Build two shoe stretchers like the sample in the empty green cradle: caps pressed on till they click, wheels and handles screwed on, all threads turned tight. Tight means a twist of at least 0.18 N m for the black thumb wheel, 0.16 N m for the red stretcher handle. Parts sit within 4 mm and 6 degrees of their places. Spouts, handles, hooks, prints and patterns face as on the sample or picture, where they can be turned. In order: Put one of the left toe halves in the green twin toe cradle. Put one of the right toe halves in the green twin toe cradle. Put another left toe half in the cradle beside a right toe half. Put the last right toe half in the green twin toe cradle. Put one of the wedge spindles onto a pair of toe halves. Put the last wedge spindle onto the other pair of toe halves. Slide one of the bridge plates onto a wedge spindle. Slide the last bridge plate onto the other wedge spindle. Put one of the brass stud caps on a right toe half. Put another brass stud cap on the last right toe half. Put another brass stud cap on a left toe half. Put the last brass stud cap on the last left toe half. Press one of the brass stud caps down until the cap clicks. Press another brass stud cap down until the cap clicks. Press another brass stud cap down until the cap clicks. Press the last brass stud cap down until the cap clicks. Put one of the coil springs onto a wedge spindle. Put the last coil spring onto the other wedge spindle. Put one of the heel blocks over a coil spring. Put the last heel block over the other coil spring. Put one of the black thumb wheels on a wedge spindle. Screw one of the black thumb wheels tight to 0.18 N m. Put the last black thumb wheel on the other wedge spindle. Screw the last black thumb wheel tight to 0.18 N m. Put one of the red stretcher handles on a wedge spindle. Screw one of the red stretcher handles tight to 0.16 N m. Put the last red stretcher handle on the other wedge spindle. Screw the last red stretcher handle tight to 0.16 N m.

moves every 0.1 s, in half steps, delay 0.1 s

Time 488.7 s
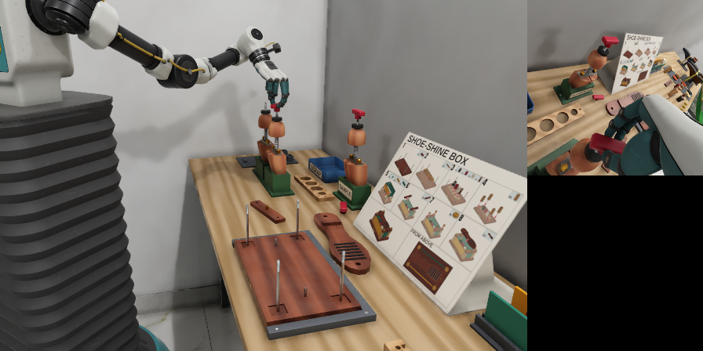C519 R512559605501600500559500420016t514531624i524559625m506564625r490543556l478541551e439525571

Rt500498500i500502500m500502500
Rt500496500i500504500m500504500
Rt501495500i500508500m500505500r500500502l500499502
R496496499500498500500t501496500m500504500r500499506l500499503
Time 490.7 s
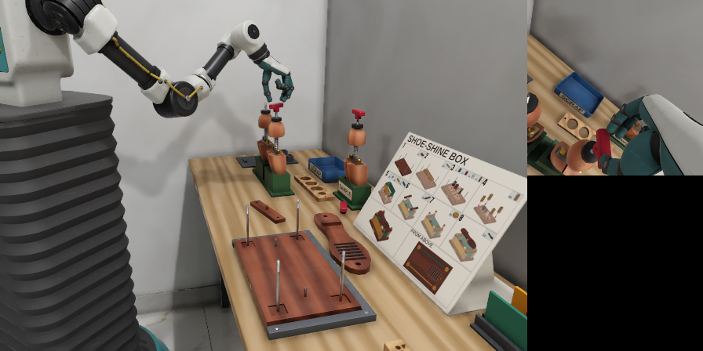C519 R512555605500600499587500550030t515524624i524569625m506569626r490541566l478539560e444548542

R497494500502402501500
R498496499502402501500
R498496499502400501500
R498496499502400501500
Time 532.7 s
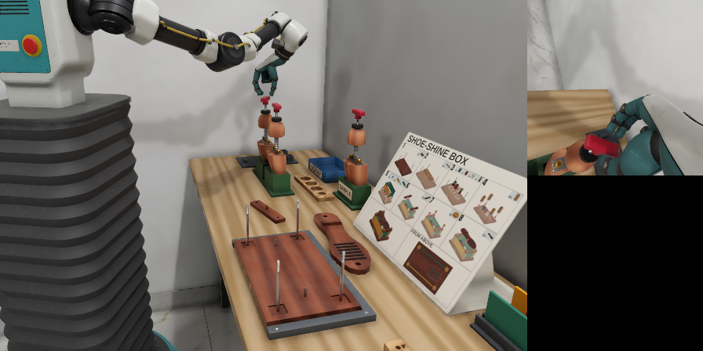C519 R503556639499600500411499545030t515524624i524569625m506570625r490540566l478539560e470513577

R495514493t500505500i500496501m500495500
R497508495t500505500i500496500m500495500
R497502498501504498500t500505500i500493500m500495500
R495498496500508500500t500504500i500494500m500495500
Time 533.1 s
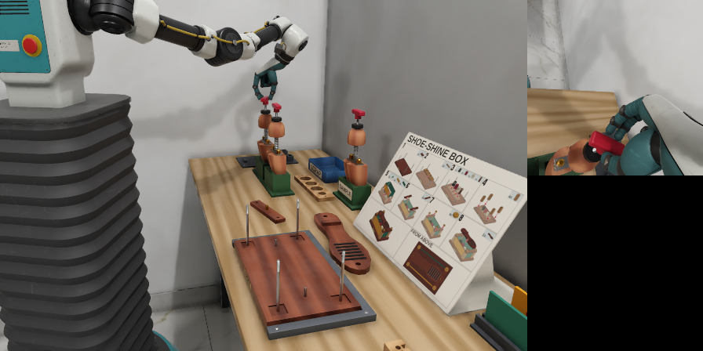C519 R503559639500600500410500544021t515529624i524565626m506565626r490540566l478539560e470514576

R497496495500522500500t500499500i500494500m500499500
R498496496500540500500t501503499i499498499m500498499
R497498495500550500500t502512497i499496498m499494497r500500498l501500499
R497496495500552500500t503520494i499494498m499490496r500500497l501500497
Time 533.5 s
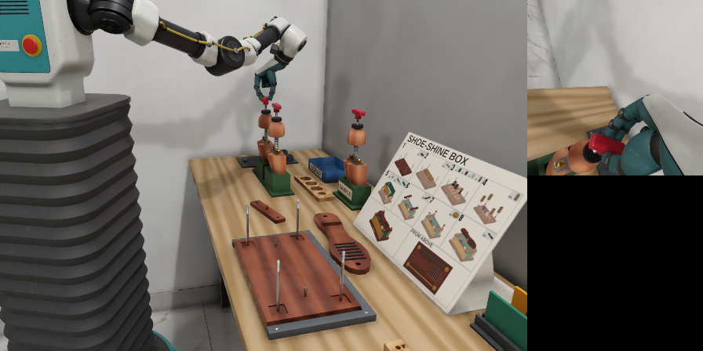C519 R503559639500600500421500562018t514529625i524560625m507564626r490540566l478539560e473525566

R495496496500564500500t503522492i499492497m499489495r500500497
R496496499500580500500t503520493i498491497r500500497l501500497
R494496498500592500500m500488496r500500497
R494496498500596500500m500489496r500500497l500500498
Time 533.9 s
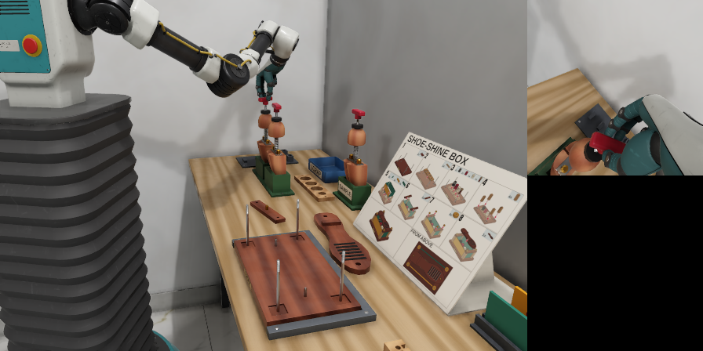C519 R503559639500600500462500592015t514531624i524560625m506563625r490540562l479540556e475536551

R496496499500600500500r500500497l500500498
R497496500500600500500
R496496499500602500500r500501497l500501498
R496496499500604500500
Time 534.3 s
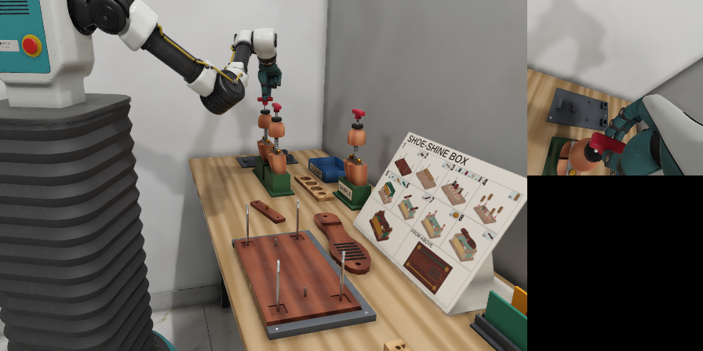C519 R503559639500600500533500594015t514531624i523560625m507563626r490540559l479540554e467546549

R497496500499604502500
R497496500497602500500r499501499l500501498
R496496499497604500500
R496496499497604500500
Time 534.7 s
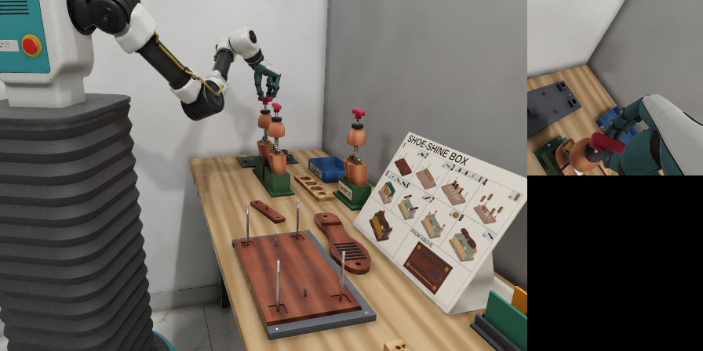C519 R503559639500600501584500554015t514531624i523560625m507563626r490541557l479541552e455549560

R494496501497604500500r500502499
R494496501497604500500
R496496499497600500500
R496496499497592500500
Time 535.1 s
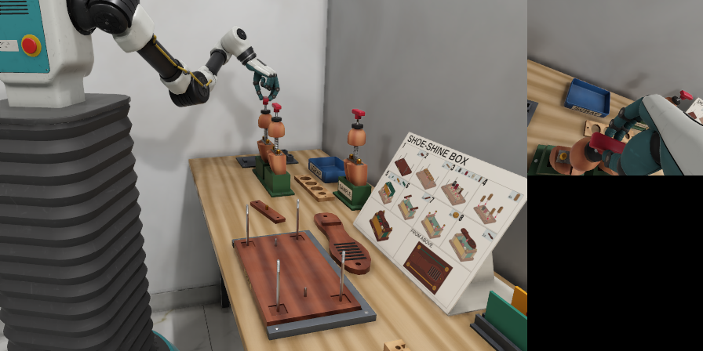C519 R503559639500600501596500472015t514531624i523560625m507563626r490543556l478541551e444538580

R494496498499578502500t502514496i499494498m499492497
R494494498499544502500t500504499i500498499m500498499
Rt500499500i500501500m500501500
Rt500497500i500504500m500503500
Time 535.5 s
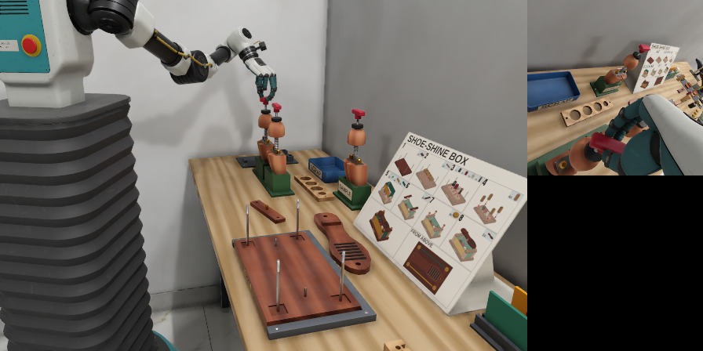C519 R503559639500600500575500433017t514530624i524560625m507564626r490543556l478541551e444528587

Rt500495500i500507500m500505500r500500501
Rt501494500i500507500m500506500r500499502l501498503
Rt501497500m500503500r500498506l500498505
R498494499500498500500m500500499r500499504l500499504
